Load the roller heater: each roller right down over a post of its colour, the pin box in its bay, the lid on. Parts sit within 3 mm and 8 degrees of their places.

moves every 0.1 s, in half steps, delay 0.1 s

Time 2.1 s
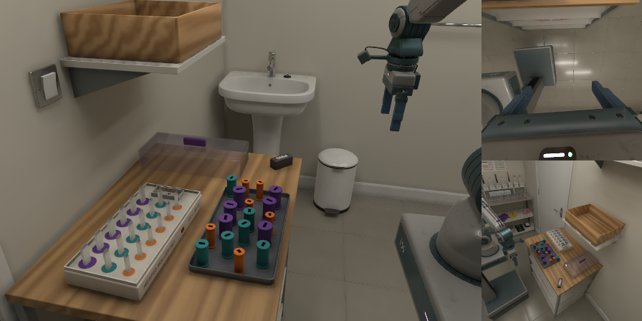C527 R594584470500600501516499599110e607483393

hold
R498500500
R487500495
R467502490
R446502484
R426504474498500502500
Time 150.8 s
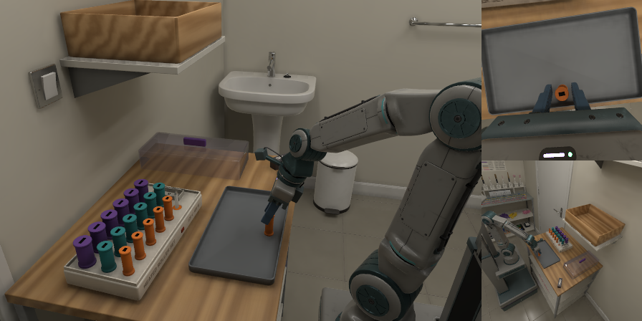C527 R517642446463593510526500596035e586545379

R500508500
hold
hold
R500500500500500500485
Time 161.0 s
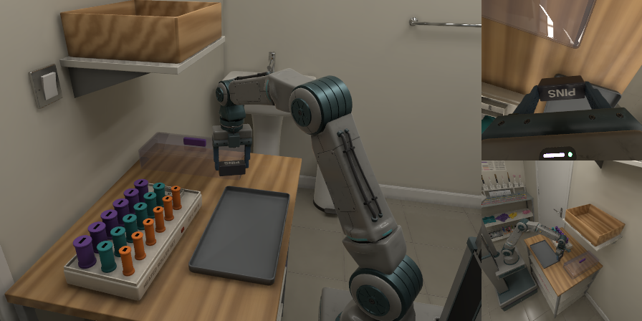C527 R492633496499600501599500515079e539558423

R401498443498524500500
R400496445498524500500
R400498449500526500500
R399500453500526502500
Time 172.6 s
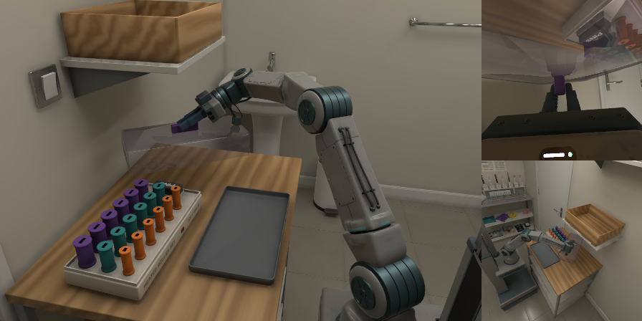C527 R455602499419547465540500408014e546568444

R484500391500462500500
R480498392500464500500
R477500394500464500500
R473498393500462500500
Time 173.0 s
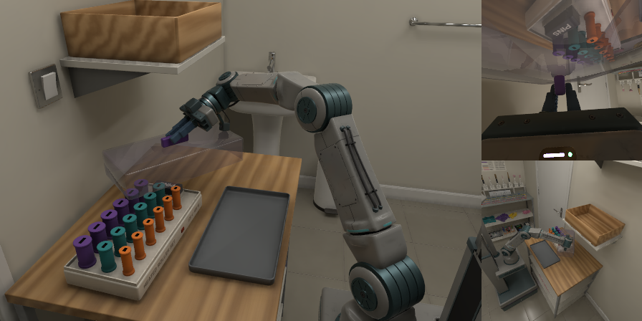C527 R452602477431547444563501423014e544565439

R472500399500464500500
R468498398500464500500
R466498400500464500500
R464500410500464502500
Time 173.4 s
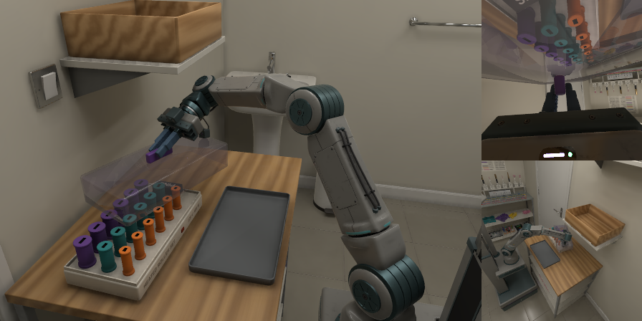C527 R446602455449547428582501442014e538565435

R468502423498464502500
R475502438498466500500
R481504458500474500500
R488502475500482502500
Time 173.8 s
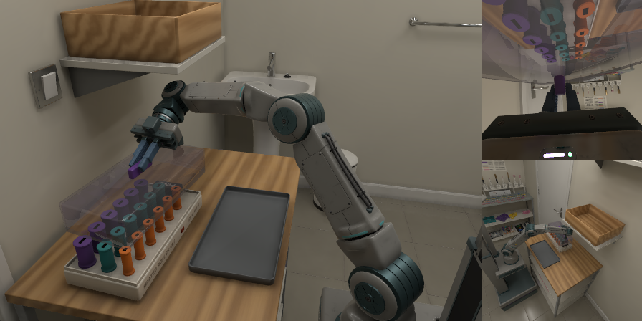C527 R439603438470547417594500466014e529570435

hold
R500500498
hold
hold
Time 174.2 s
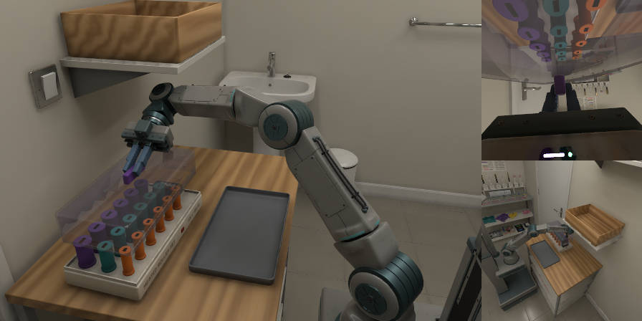C527 R438604435476547415596501473014e525573436

R500514500500500498500
R502530500
R500544500
R502548500
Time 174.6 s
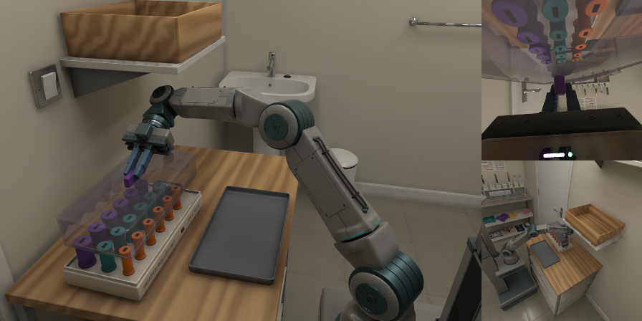C527 R438607434476547415596500473014e525573436

R500546500
R500538500
R500524500
R502514500
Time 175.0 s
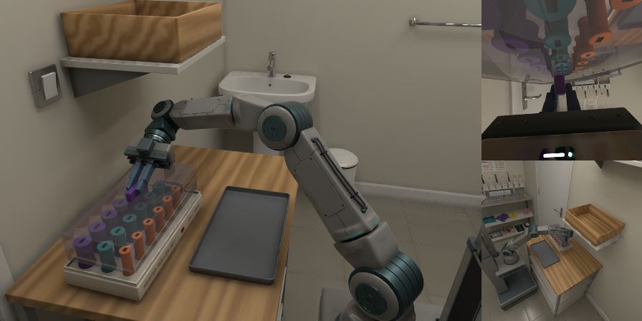C527 R438616435476547415596500473014e524575437

hold
hold
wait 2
R500500500
R500502500
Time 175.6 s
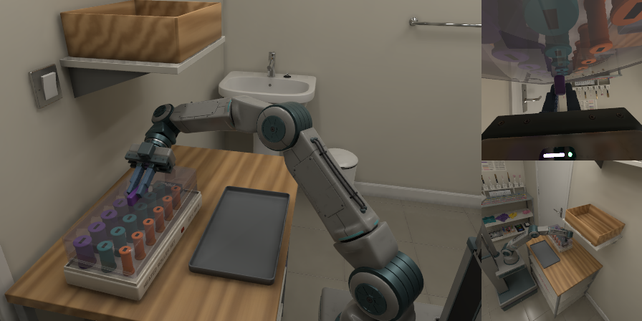C527 R438618435476547415596500473014e524575437

R500506500
R500510500
R500510500
R500510500
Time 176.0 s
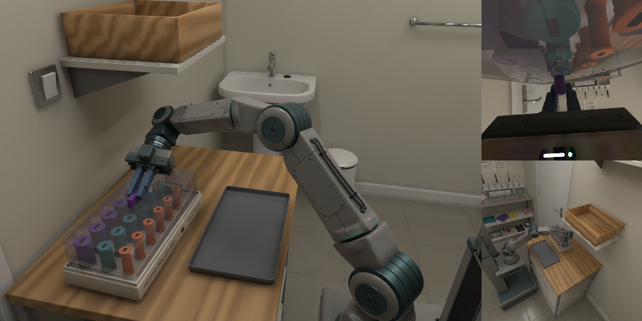C527 R438620435476547415596500473014e524575437

R500510498
R500510498
R502508500
R502510502
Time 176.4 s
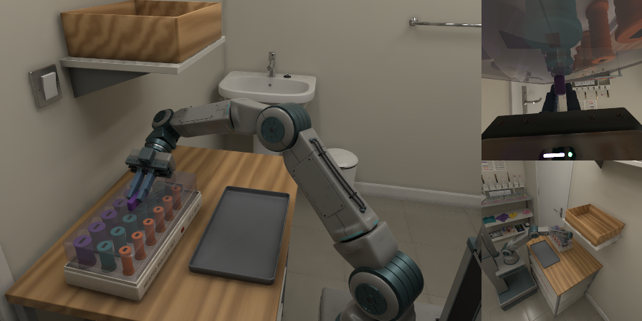C527 R438622434476547415596500473014e524576437

R500500500
hold
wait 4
R502500500500500500536
hold
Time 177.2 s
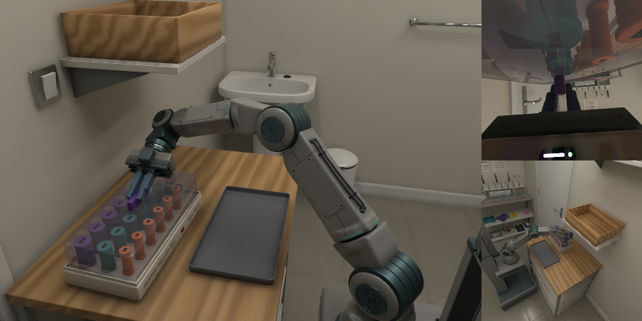C527 R438622434476547415596500473014e524576437

hold
hold
R500494500
R500474500
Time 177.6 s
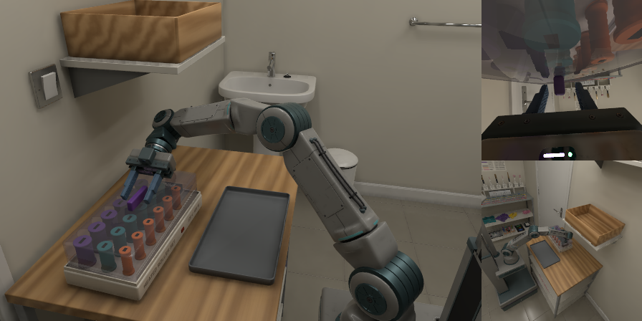C527 R438622434476547415596500473050e524575437

R507452497
R529440487
R553440477
R573448471
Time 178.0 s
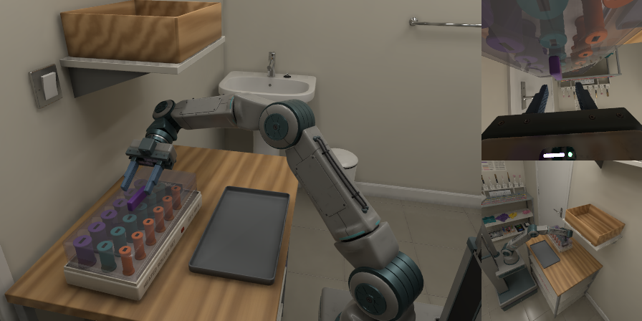C527 R440613433476547415596500473050e527572435

R582456466500500500530
R588464464
R588468466
R579474470
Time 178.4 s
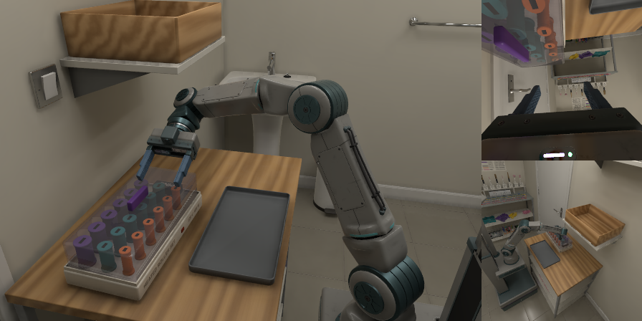C527 R457604427476547415596501473080e541559426

R566480476
R548488481
R531494487
hold
